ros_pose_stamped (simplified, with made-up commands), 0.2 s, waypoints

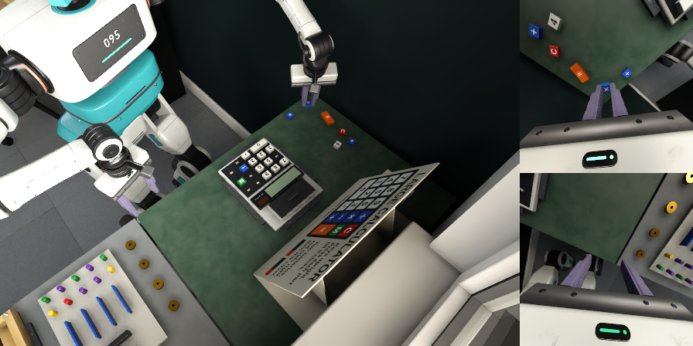R 320 -220 87, 0 0 -100, 0 -100 0, 70. L 528 337 60, -10 16 -98, -83 -56 0, 18. Base. Camera 830 -403 905, -30 43 -85, 85 52 -3
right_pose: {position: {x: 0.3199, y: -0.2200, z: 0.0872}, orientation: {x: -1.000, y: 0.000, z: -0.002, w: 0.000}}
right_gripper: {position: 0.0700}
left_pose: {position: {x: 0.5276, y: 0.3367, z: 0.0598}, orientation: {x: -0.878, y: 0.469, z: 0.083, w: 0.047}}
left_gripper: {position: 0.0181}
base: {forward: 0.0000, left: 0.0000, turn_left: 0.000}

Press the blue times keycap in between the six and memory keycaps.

right_pose: {position: {x: 0.3201, y: -0.2202, z: 0.0869}, orientation: {x: -1.000, y: 0.000, z: 0.000, w: 0.000}}
left_pose: {position: {x: 0.5202, y: 0.2307, z: 0.0703}, orientation: {x: -0.801, y: 0.591, z: 0.081, w: 0.058}}
left_gripper: {position: 0.0000}
base: {forward: -0.0001, left: -0.0001, turn_left: 0.000}
